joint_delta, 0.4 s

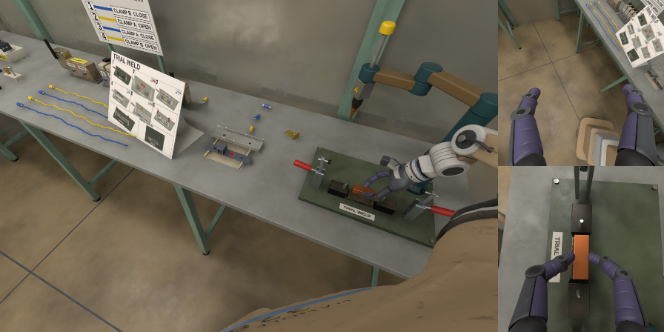R joints -14 65 0 64 -56 13 110, 284 -572 925, 40 29 -87, 61 -79 1, 18, tips 0 -17 146, 0 17 146. L joints 44 121 -10 140 -61 13 -115, 326 443 1352, 68 1 -73, 20 -97 17, 126, tips 0 75 146, 0 -74 147. Torso joints 692. Base. Head -28 50. Camera 80 -38 1558, 57 -30 -77, -47 -88 0

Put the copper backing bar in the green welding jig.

R363472598648593369521486t500518492i500473487 B500500500 E500500
